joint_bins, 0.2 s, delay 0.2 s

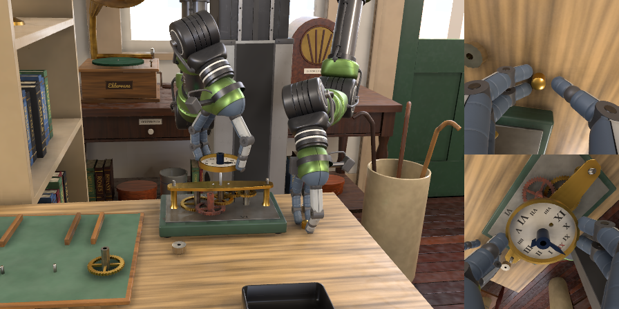R joints 16 -2 136 28 -103 147, 426 -268 135, -1 -1 -100, -85 -52 1, 76, tips 0 -46 145, 12 47 147, -12 47 147. L joints -42 18 89 -20 -73 -148, 509 -119 17, -3 0 -100, 98 -18 -3, 21, tips 0 20 145, 12 -19 147, -12 -18 147. Torso joints 642. Base. Camera 1266 -558 441, -89 33 -32, 34 94 2

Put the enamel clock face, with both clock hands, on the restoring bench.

133 145 106 130 131 122 124 128 128 128 128 128 128 128 128 128 128 128 128 128 128 128 42 128 128 129 128 128 128 128 128 128 128 128 128 128
